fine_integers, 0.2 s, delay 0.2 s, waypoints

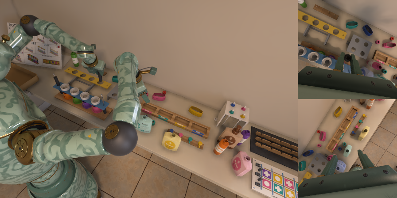R 505 -326 333, 35 -21 -91, -50 -87 0, 63. L 506 19 264, 37 19 -91, 45 -89 0, 19. Base. Camera 80 -655 902, 55 39 -74, 65 -76 8
50510,-32584,33302,28676,-7698,6094,6301,50601,1876,26375,-28959,-6826,-6328,1899,0,0,0

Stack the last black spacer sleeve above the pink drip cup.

50450,-32580,33357,28739,-7653,6121,6301,45036,-5474,27875,-27108,-10546,-6396,1284,26,38,-8
